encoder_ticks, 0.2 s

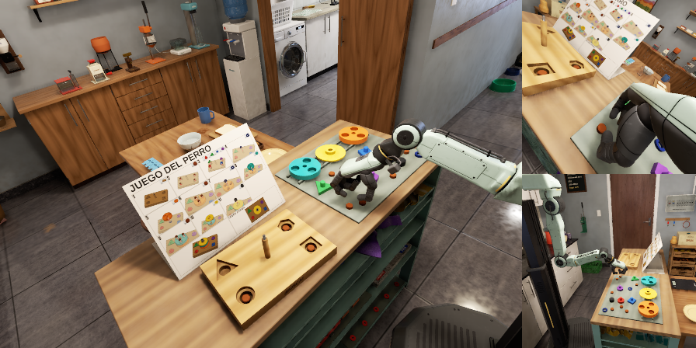R joints 15 -10 115 13 -70 -9, 501 -43 945, 1 12 -99, 100 -8 0, 16, tips 22 31 128, 23 81 130, 8 53 90, -13 48 80. Torso joints 809. Base. Camera 388 665 1590, 42 -69 -59, -89 -43 -13
2222,1937,3359,2192,1248,1948,16,22,31,128,23,81,130,8,53,90,-13,48,80,809,0,0,2048

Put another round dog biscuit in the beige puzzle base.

2210,1944,3333,2187,1269,1955,16,22,31,128,23,81,130,8,53,89,-13,49,79,809,0,0,2048
